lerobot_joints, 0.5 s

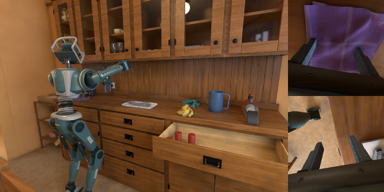R joints 119 47 -106 131 -72 82 -11, 324 -152 349, 1 0 -100, 100 2 1, 56. L joints 88 71 -101 92 89 -77 -163, 450 429 208, 1 0 -100, -8 -100 0, 80. Torso joints 438. Base. Camera -851 -1266 599, 85 49 -20, 50 -87 -3
{"right_j1.pos": 119.0, "right_j2.pos": 46.8, "right_j3.pos": -106.0, "right_j4.pos": 130.5, "right_j5.pos": -71.8, "right_j6.pos": 82.0, "right_j7.pos": -11.2, "right_grip.pos": 51, "left_j1.pos": 88.3, "left_j2.pos": 71.4, "left_j3.pos": -100.8, "left_j4.pos": 92.4, "left_j5.pos": 88.8, "left_j6.pos": -77.2, "left_j7.pos": -163.3, "left_grip.pos": 73, "t1.pos": 437.9, "forward.pos": 0.0, "left.pos": 0.0, "turn_left.pos": 0.0}

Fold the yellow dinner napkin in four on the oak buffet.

{"right_j1.pos": 119.0, "right_j2.pos": 46.8, "right_j3.pos": -106.0, "right_j4.pos": 130.6, "right_j5.pos": -71.8, "right_j6.pos": 82.0, "right_j7.pos": -11.2, "right_grip.pos": 51, "left_j1.pos": 92.4, "left_j2.pos": 72.8, "left_j3.pos": -97.4, "left_j4.pos": 96.0, "left_j5.pos": 89.9, "left_j6.pos": -84.2, "left_j7.pos": -157.2, "left_grip.pos": 73, "t1.pos": 438.0, "forward.pos": 0.0, "left.pos": -0.1, "turn_left.pos": 0.0}
